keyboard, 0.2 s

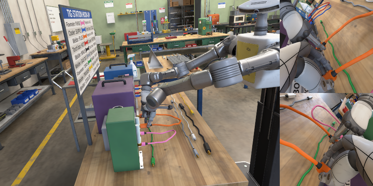R -15 578 1119, -22 98 -1, 2 0 -100, 20, tips 16 32 134, 26 67 135, 7 69 135, -11 47 60. L -7 574 995, -26 97 -1, 12 2 -99, 19, tips 15 -32 134, 27 -66 135, 7 -67 134, -11 -47 60. Base. Camera 650, -3 36 93, 100 9 0

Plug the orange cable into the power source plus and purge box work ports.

R> a5 s1 x15 L> a4 w1 x15
